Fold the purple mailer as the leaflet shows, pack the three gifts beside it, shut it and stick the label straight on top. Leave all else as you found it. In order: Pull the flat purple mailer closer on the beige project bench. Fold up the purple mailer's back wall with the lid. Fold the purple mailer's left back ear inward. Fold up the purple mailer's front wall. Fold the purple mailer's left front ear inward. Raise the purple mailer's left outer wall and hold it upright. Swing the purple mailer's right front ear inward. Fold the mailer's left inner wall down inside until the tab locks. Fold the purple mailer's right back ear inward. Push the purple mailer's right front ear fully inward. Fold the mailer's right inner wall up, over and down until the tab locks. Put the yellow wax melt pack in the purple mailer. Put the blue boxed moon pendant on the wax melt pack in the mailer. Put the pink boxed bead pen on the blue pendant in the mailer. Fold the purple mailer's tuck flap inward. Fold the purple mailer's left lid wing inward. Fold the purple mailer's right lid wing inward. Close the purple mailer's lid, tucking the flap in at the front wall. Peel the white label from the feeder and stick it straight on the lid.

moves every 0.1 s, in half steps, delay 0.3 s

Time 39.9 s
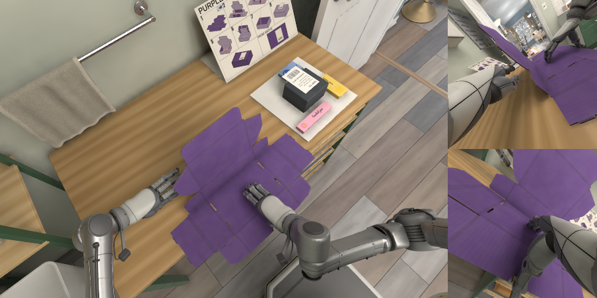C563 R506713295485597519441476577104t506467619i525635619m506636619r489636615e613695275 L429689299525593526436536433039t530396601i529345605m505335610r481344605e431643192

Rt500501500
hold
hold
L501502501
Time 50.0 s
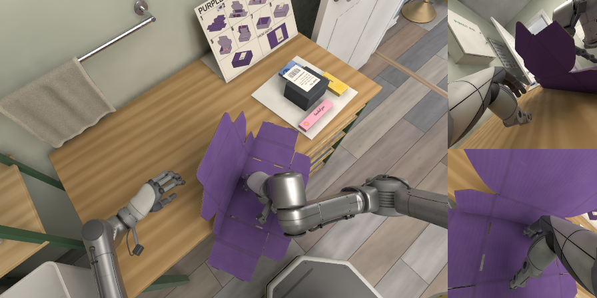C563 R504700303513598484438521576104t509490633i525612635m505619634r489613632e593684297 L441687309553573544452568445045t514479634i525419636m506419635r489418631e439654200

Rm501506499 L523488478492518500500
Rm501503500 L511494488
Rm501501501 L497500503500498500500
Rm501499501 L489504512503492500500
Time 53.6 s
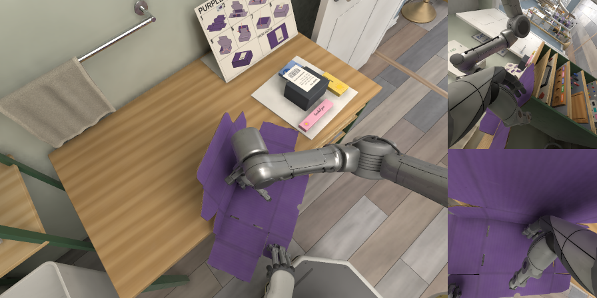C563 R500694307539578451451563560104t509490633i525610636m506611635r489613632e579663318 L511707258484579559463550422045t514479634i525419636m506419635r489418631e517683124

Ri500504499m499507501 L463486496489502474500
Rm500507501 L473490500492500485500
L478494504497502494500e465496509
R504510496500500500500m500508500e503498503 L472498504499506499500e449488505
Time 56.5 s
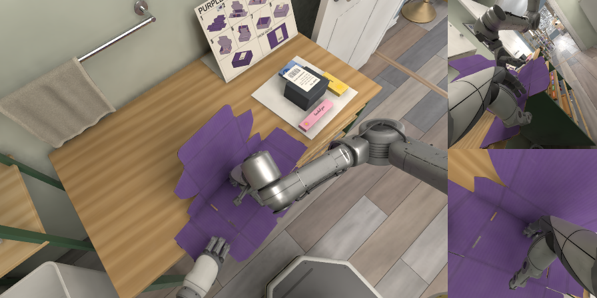C563 R495698307522594474441534573104t509490633i524613635m508615635r489613632e584656326 L469705264515588544450546426045t514480634i525419636m506419635r489418631e435639144

R503514500m499503500 L483490506496508499500e487482520
R504514498496500499500m499502500 L499478489496510499500e496486499
Rm498501500 L495456479491512498500e495476490
Rm499500501 L475432483486514495500e488458495
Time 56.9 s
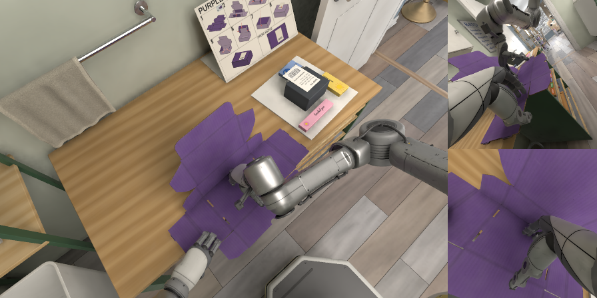C563 R494698308518596478440529575104t509490633i524613635m507618635r489613632e585657325 L463704267517590541447543427045t514480635i525419636m506419635r489418631e430631151

R506510500m499499501 L452430505486512495500
Rm499498501 L438448530488510495500
Rm499497502 L430472550
R506510500496500496500m499496502 L429488560
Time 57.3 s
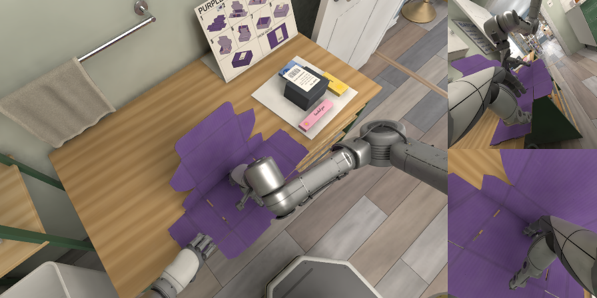C563 R494699308518596478439528574104t509490633i524613635m507618634r489613632e586657325 L458693264522592532442539428045t514480635i525419636m506419635r489418631e428624151

R507510498m499496502 L430498566497500500500
Rm499496502 L430502569494500500500e491520581
Rm499495502 L436506574487498499500
L442512579477498498500
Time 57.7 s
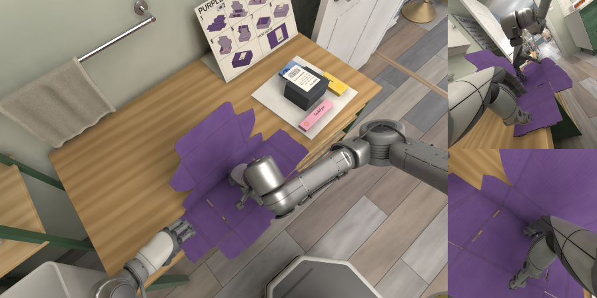C563 R494699308518596478439528574104t509490633i524613635m507616635r489613632e586657325 L443690275524593529441538429045t513480635i525419636m506419635r489418631e426629162

Rm499494502 L452520583469498496500
Rm499493502 L463526582463498493500
L489526571462498495500
Rm499492502 L520522553464498497500
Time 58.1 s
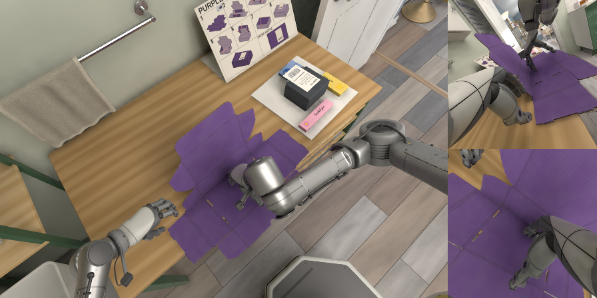C563 R494699308518596478439528574104t509490633i524613635m507616635r489613632e586657325 L431693291527595515442529424045t513480635i525419636m506419635r489418631e425632185

L537522539469496499500e520492583
L541520532474496498500e520494573
Rm498492501 L532514521483498498500
L516506509492500500500
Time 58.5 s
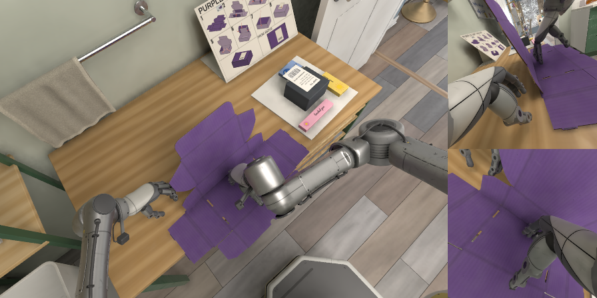C563 R494699308518596478439528574104t509490633i524613635m507614635r489613632e586657325 L432699302532595492444511418045t513480635i525419636m506419635r489418631e429631208

L504500501
Rm499495502
hold
Rm500497502
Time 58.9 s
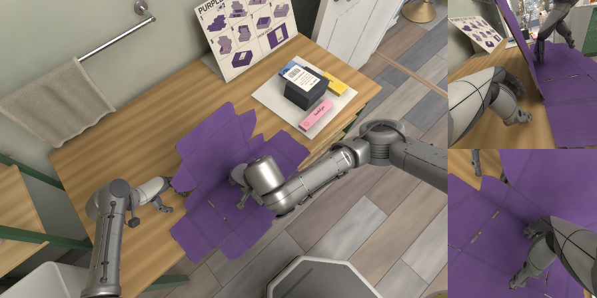C563 R494699308518596478439528574104t509490633i524613635m506611635r489613632e586657325 L436701304532593484445505417045t513480635i525419636m506419635r489418631e431630214

hold
Rm500498501 L504498498
Rm500499501
Rm501500501
hold
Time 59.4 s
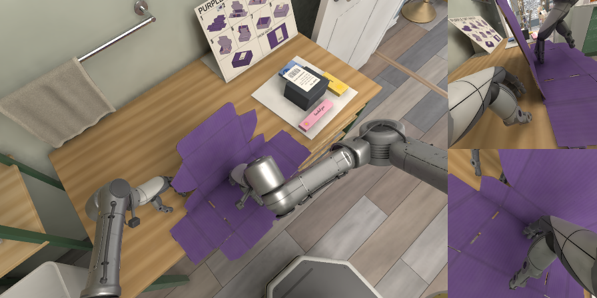C563 R494699308518596478439528574104t509490633i524613635m506610636r489613632e586657325 L436700304532593484445505417045t513480635i525419636m506419635r489418631e431630214

Rm501501501
R506504497
R506492497m501502501
R510484495
R525486493501498501500m500501500
R538494491506496505500m500501499
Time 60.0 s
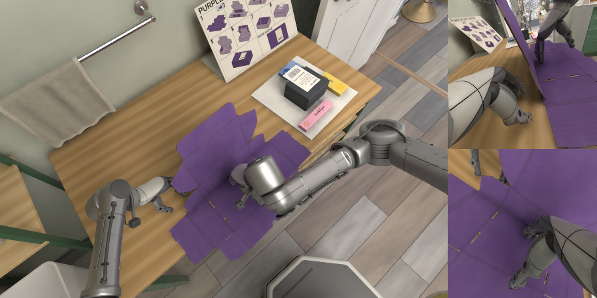C563 R495698308519596477440529574104t509490633i524613635m507611636r489613632e586657325 L436700304532593484445505417045t513480635i525419636m506419635r489418631e431631214

R545504492506496505500
R536510493504498504500
R522520496503498503500
R507526498
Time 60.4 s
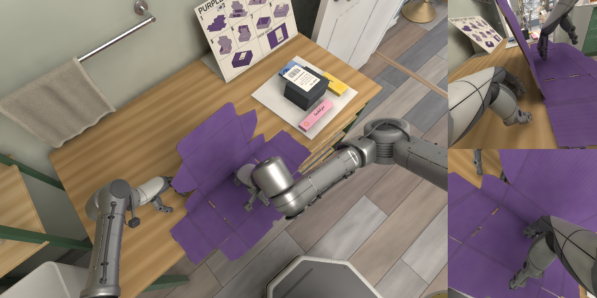C563 R500697307517597480438526574104t509490633i524613635m507613636r489613632e591658326 L436700304532593484445505417045t513480635i525419636m506419635r489418631e431630214

R501526499
R503528497m500502500 L503498494
R506528497m500503501 L508498483500496500500
Rm500504502 L511496470503494500500
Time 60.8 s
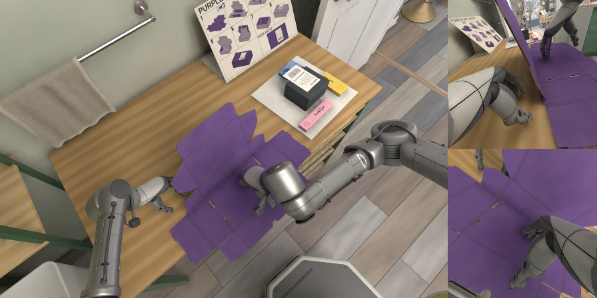C563 R502700307514598483436522574104t509490633i524613635m506610634r489613632e595660325 L436700304532593484445505417045t513480635i525419636m506419635r489418631e431630214

Rm500505502 L515494462506494503500
R506522497i501500500m501506503 L518492462510496504500
Rm501507503 L522492464516496506500
Rm501508503 L528492466522498509500
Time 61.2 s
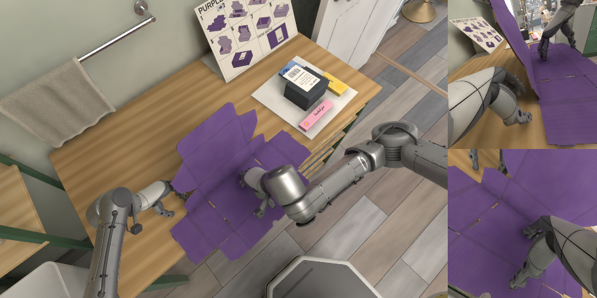C563 R502701307513598486436519574104t509490633i524612635m506609633r489613632e595661325 L438700299532594487447506415045t513480635i525419636m506419635r489418631e428630205

Rm501509502 L532494467527498511500e489496420
Rm501510502 L531494472526498510500
Rm501511501 L520496483514498505500
hold
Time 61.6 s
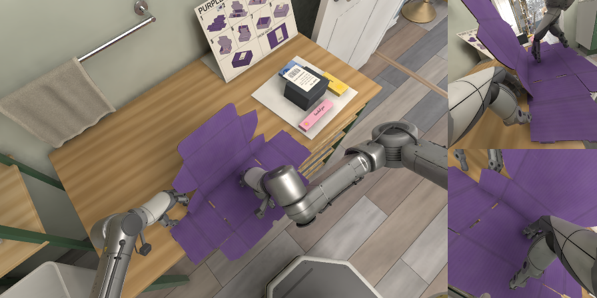C563 R502700307512598486436519575104t509490633i525612635m506609635r489613632e595661325 L443698292525597502448515416045t513480635i524419636m506419635r489418631e425630189

Rm501512501 L502502504501500499500i501500500
hold
Rm502513500 L501500501
Rm502515500
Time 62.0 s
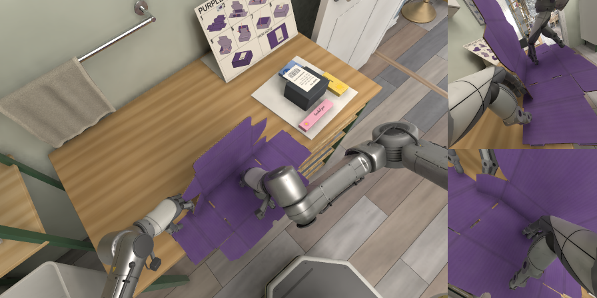C563 R502700307512598486436518575104t509490633i525612635m506609636r489613632e595661325 L445698291523597509449520416045t513480635i525419635m506419635r489418631e425629184

Rm502515499
Rm502516499
Rm502516499
Rm502517499
Rm502518498
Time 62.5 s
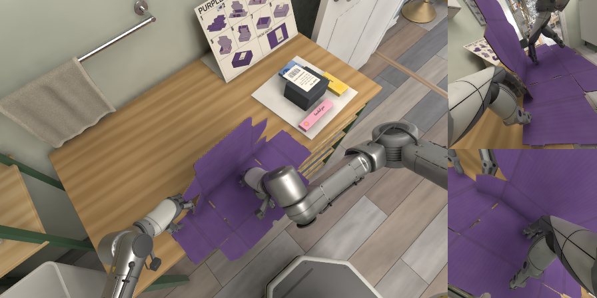C563 R502700307512598486436518575104t509490633i525612635m506610636r489613632e595661325 L445698290524597509449520416045t513480635i525419636m506419635r489418631e425630183

hold
Rm502519498
L510500498507500504500
Rm502519497 L524502492519498509500i500499499
Rm502520497 L535502486530498514500
L539500484538498518500i500498500
Rm502520497 L539500484542498519500
Rm502520497 L540502485542498519500
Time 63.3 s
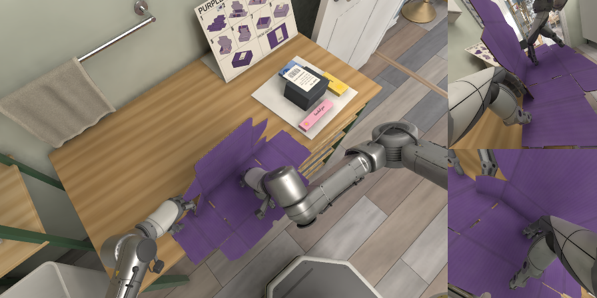C563 R502700306512598486436518575104t509490633i525612635m506610636r489613632e595661325 L448698290519597518449525418045t513480635i525419635m506419635r489418631e425630177

Rm502521497 L532500489530500514500
L518500495516500506500
hold
hold
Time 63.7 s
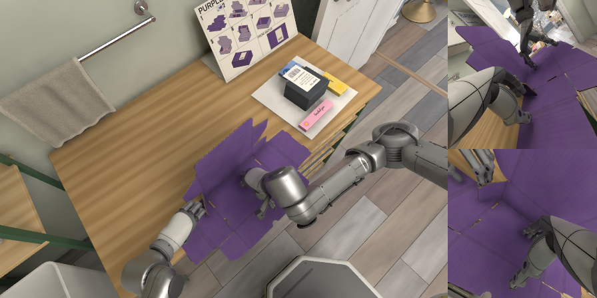C563 R503700306512598486436519575104t509490633i525612635m506611635r489613632e595661325 L455698287506590544446540426045t513480635i524419635m506419635r489418631e428636165

hold
Rm503521496 Li501500500e503510500
Re499498501 Li501500501e515534492
Rm503522496 Le529558486
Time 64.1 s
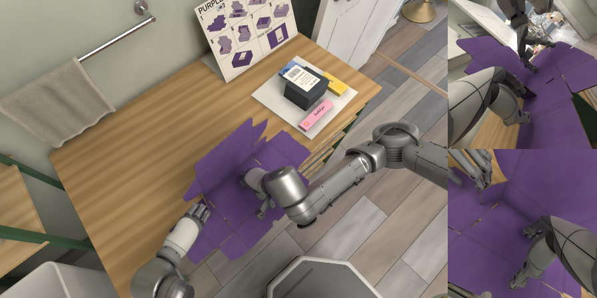C563 R503700306513598486436519575104t509490633i525612635m506611635r489613632e595661325 L456698287505588548445543428045t513480635i525418635m506419635r489418631e429637164

Le539570487
L500502503e545574489
Le549576493
Le548570498
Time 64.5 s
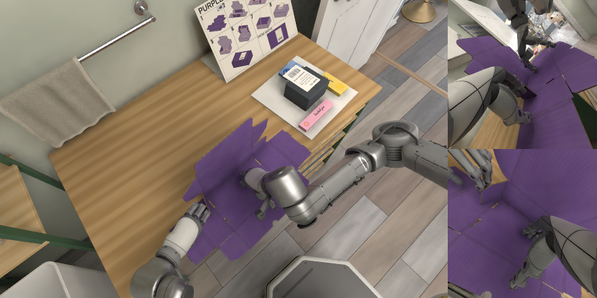C563 R503700306513598486436519575104t509490633i525612635m506611635r489613632e595660326 L456698287506588548445543428045t513480635i525418636m506419635r489418631e434646161

Li500500499
Rm502521497 Le511516502
hold
hold
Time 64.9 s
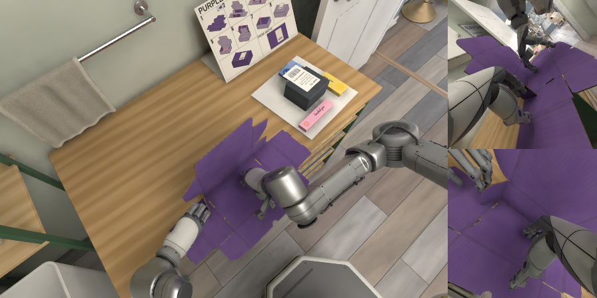C563 R503700306513598486436519575104t509490633i525612635m507612635r489613632e595660326 L456698287506588548445543428045t513480635i525419636m506419635r489418631e442659160

L527502503500508508500i499499500
L554504506499514516500
L565500521490506520500
Rm503521497 L558494537480492522500
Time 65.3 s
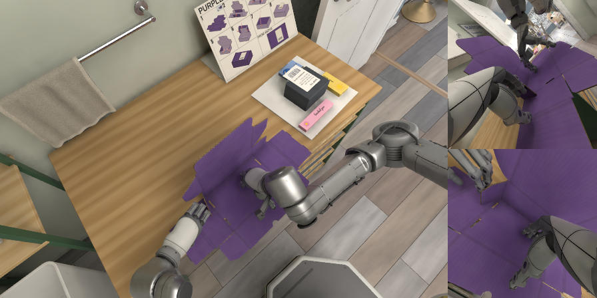C563 R503700306513598486436519575104t509490633i525612635m506611635r489613632e595660326 L456698287505588548445542428045t513480635i525419635m506419635r489418631e442660160

L551492551474474520500e551568584
L544494559471462517500e564574602
L534498563476456511500e566562609
L522504566482456508500
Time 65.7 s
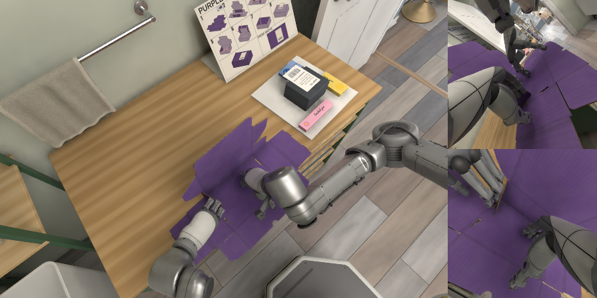C563 R503700306513598486436519575104t509490633i525612635m506611635r489613632e595660326 L468698291493592539439527426045t513480635i524419635m506419635r489418631e448669171

L512512565487458505500
L507518561490462502500r500499500
L503514538494476500500
L501506517497490500500
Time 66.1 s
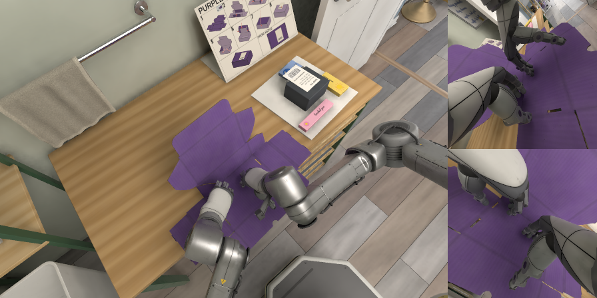C563 R503700306513598486436519575104t509490633i525612635m507611635r489613632e595660326 L473698303477595520463511408045t513480635i524419635m506419635r489419631e461679192

Lr500498500
Rm501519497
hold
Rm501519498
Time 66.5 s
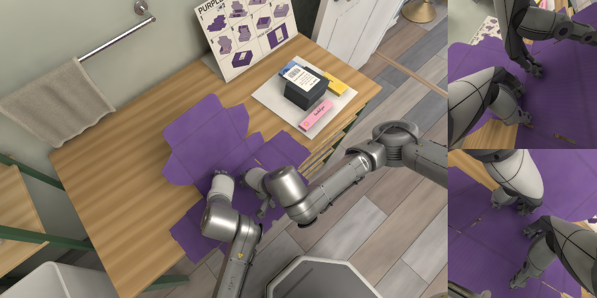C563 R503700306512598486436519575104t509490633i525612635m507612635r489613632e595660326 L474700310475596513477507403045t513480635i524419635m506419635r489419631e466681198

hold
Rm501518498
hold
hold
hold
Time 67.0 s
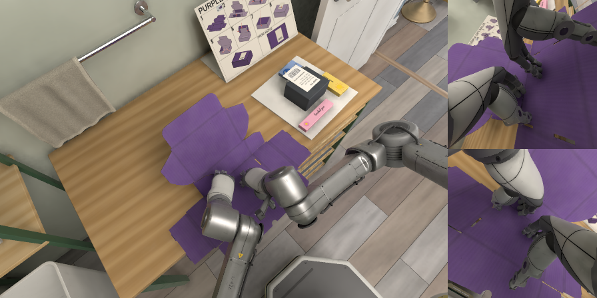C563 R503700306512598486436519575104t509490633i525612635m506612635r489613632e595660326 L474700309475596513477507403045t513480635i524419635m506419635r489418631e466681198

L498500496501504501500r500498501
L496492466506520500500
L493484434510540498500
Rm501518498 L481484423518550495500
L465490428524550489500r500501500
L449494440527544482500
